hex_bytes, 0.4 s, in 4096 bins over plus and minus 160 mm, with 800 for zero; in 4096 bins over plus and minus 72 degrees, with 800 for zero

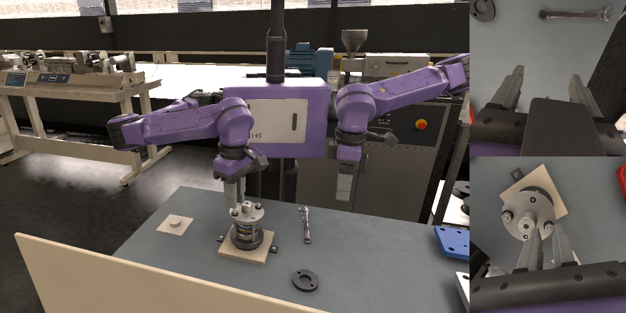R -9 405 631, 0 100 0, -62 0 -78, 19. L 261 386 650, 0 100 0, 33 0 94, 70. Base. Camera 557, -1 41 91, 100 2 0

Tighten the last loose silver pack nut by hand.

8018028FB80080443ACBC800800800800800800424800800800
